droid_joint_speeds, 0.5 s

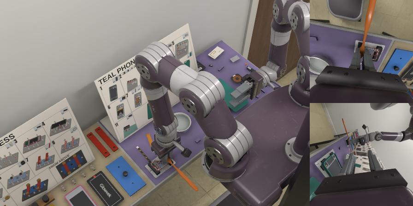R joints 31 57 53 83 -120 -83 80, 272 -93 135, 0 100 -1, 1 1 100, 40. L joints 7 38 39 117 0 -15 -7, 293 216 37, 1 0 -100, 0 100 0, 12. Torso joints 805. Base. Camera -296 679 1401, 48 -35 -81, -63 -77 -4

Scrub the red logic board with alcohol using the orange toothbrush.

[0.00, 0.00, 0.00, 0.00, 0.00, 0.00, 0.00, 0.58, 0.04, 0.00, 0.01, 0.01, 0.00, -0.01, -0.04, 1.00, 0.000, 0.000, 0.000, 0.000]
